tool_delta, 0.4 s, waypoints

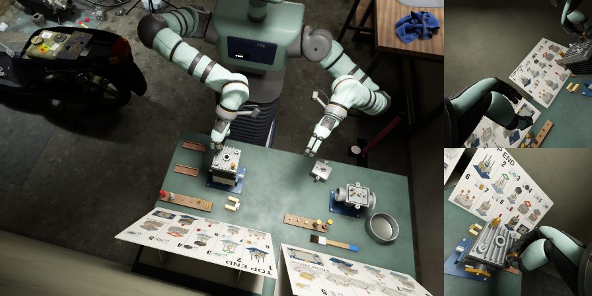R -13 764 407, 1 100 1, -57 1 -82, 5, tips 14 29 104, 20 46 105, 6 48 105. L 264 728 372, -22 90 -37, 46 43 78, 37, tips 12 -14 105, 17 -64 105, 4 -64 106. Base. Camera 969, -1 89 46, 100 1 0

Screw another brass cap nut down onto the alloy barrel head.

R499500499498500582502t500499500i500502500m499502500 L501500499500500500501t500501500i500501500m500501500 B500499500
